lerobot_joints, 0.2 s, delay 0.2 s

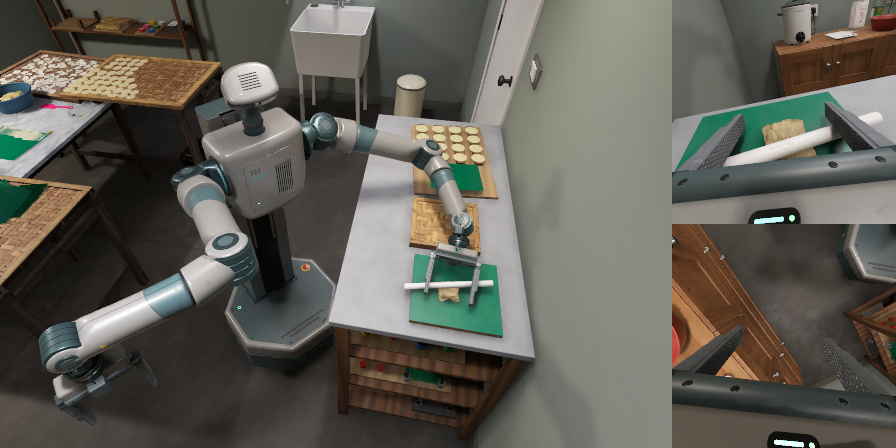R joints 104 4 87 90 76 92 86, 495 -637 1048, 0 0 -100, 0 100 0, 128. L joints 52 58 -65 91 137 -28 109, 721 250 908, 53 -79 -31, -83 -56 1, 128. Torso joints 670. Base. Camera 1063 -441 1971, -55 41 -72, 61 79 -1
{"right_j1.pos": 104.2, "right_j2.pos": 3.6, "right_j3.pos": 87.5, "right_j4.pos": 89.5, "right_j5.pos": 75.8, "right_j6.pos": 91.7, "right_j7.pos": 86.4, "right_grip.pos": 100, "left_j1.pos": 52.5, "left_j2.pos": 58.5, "left_j3.pos": -65.0, "left_j4.pos": 90.6, "left_j5.pos": 136.5, "left_j6.pos": -28.0, "left_j7.pos": 108.9, "left_grip.pos": 100, "t1.pos": 670.0, "forward.pos": 0.0, "left.pos": 0.0, "turn_left.pos": 0.0}

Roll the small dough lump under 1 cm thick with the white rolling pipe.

{"right_j1.pos": 104.3, "right_j2.pos": 3.5, "right_j3.pos": 87.4, "right_j4.pos": 89.4, "right_j5.pos": 75.7, "right_j6.pos": 91.7, "right_j7.pos": 86.5, "right_grip.pos": 100, "left_j1.pos": 50.8, "left_j2.pos": 58.4, "left_j3.pos": -63.6, "left_j4.pos": 90.0, "left_j5.pos": 137.5, "left_j6.pos": -28.9, "left_j7.pos": 106.7, "left_grip.pos": 100, "t1.pos": 669.4, "forward.pos": -0.2, "left.pos": 0.2, "turn_left.pos": 0.0}
